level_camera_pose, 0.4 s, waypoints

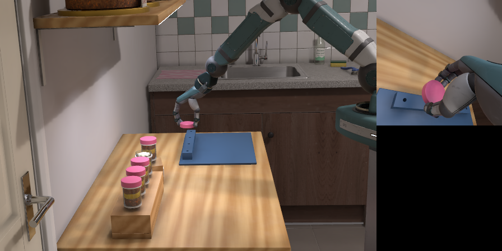R -21 512 1926, 0 100 0, -87 0 49, 47, tips 15 16 124, 22 78 125, 4 77 125. Base. Camera 643, -1 26 96, 100 3 0
R495628732500600500413500549047t500500500i500500500m500500500 B500500500

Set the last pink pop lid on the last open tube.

R482618696500600501404500528032t500508499i500494499m500497499
